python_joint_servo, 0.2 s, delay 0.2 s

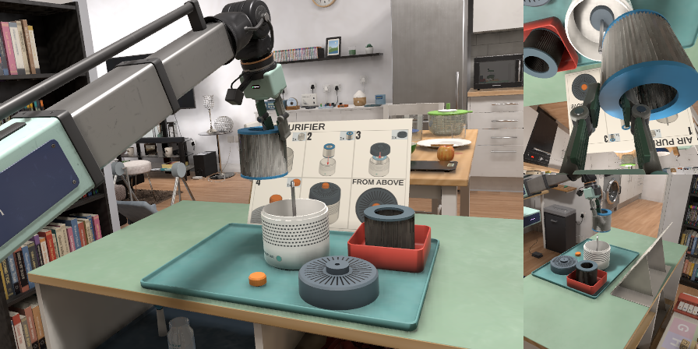R joints 7 112 145 152 0 -92 2, 825 -97 288, 34 -5 -94, 15 99 1, 23. Torso joints 532. Camera -44 -493 405, 87 44 -21, 43 -90 -8
arm.servo_j([0.123, 1.950, 0.145, 0.152, -0.005, -1.599, 0.033])
arm.gripper.move(0.023)
torso.move(0.532)

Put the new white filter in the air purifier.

arm.servo_j([0.193, 1.939, 0.151, 0.158, -0.004, -1.585, 0.000])
arm.gripper.move(0.000)
